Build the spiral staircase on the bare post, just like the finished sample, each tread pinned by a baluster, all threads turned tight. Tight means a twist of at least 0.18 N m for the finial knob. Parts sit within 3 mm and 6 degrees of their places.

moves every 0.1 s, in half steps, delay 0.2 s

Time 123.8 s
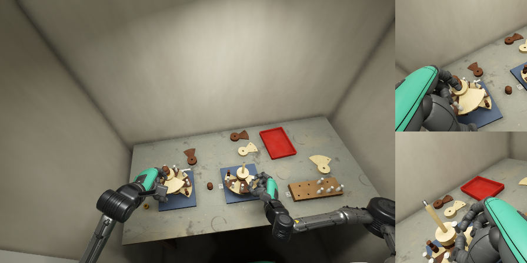C552 R529686328441558556569500573001t518534606i519557608m507545568r491541560l479540554e622675288 L453651310526597503511500401042t515492624i515414625m506456574r490460566l478461559e408638214

R500518500
R498518498
R498518500
R500516500
R500512500
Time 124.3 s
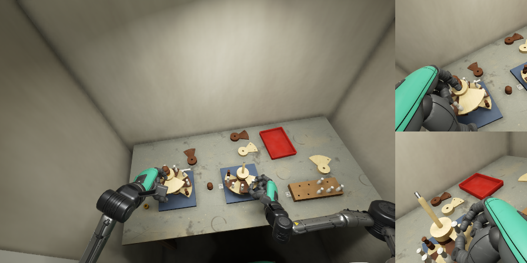C552 R530691327441558556569500573001t518534606i519557608m507545568r491541560l479540554e624676286 L453651310526597503511500401042t515492624i515414625m506456574r490460566l478461559e408638214

R500510500
hold
hold
hold
R500500500500502500500t500501500i500499499
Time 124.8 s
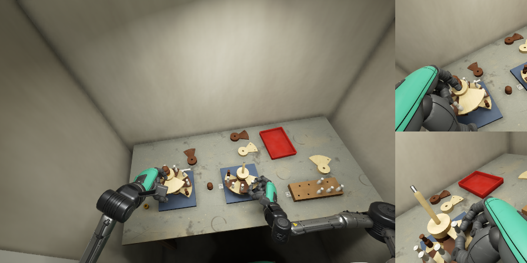C552 R530694328441558556569500573001t518534606i519557608m507545568r491541560l479540554e624678285 L453651310526597503511500401042t515492624i515414625m506456574r490460566l478461559e408638214

Rt500500499i500499500
R500500500500502500500t500499500i500501500
Rt500498500i500502500e500494504
Rt500497500i500503500
R502496498t500497500i500503500
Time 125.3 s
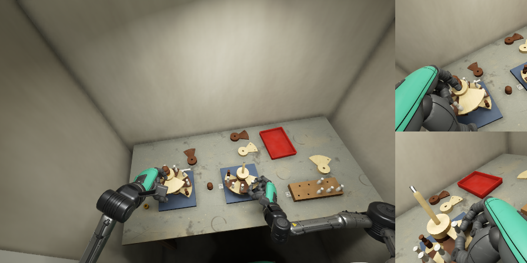C552 R530694328442558557570500572002t518534606i519558608m507545568r491541560l479540554e623678285 L453651310526597503511500401042t515492624i515414625m506456574r490460566l478461559e408638214

R507484493500498500500t500495500i499507500m500499503r500500502l500500502
R514466485t500497500m500499504
R516442486m500499505l500500503
R511426489r499500502e500474516
R498430500m500500503e488474523
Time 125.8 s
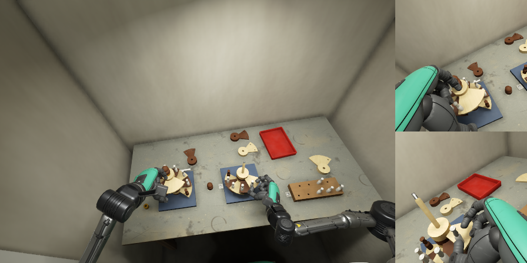C552 R532689326441558556569500572011t518528606i518565608m507544571r491541562l479540556e625676285 L453651310526597503511500401042t515492624i515414625m506456574r490460566l478461559e408638214

R487442509r500500502l500500501e479480524
R487458511r500500502
R491472507r500500502l500499501
R496484504r500500502
R498492502
